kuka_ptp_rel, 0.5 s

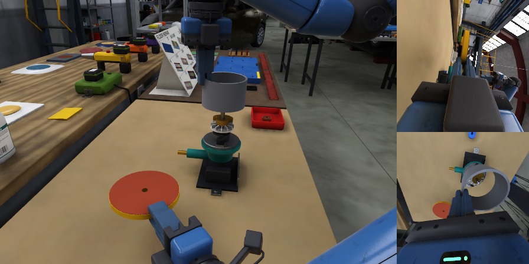R joints -22 27 86 0 -113 -103, 550 -30 254, 0 0 -100, -83 -56 0, 4. L joints 29 9 39 107 -72 -45, 523 230 95, 80 -59 0, 0 0 100, 10. Torso joints 845. Base. Camera 336 523 416, 34 -83 -44, -92 -39 1

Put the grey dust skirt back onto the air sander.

R: PTP_REL {A1 0.07, A2 -1.98, A3 -9.09, A4 0.02, A5 10.76, A6 -0.07}
R: GRIP(0.3)
L: PTP_REL {A1 0.03, A2 -0.07, A3 0.12, A4 -0.02, A5 -0.02, A6 0.03}
L: GRIP(0.0)
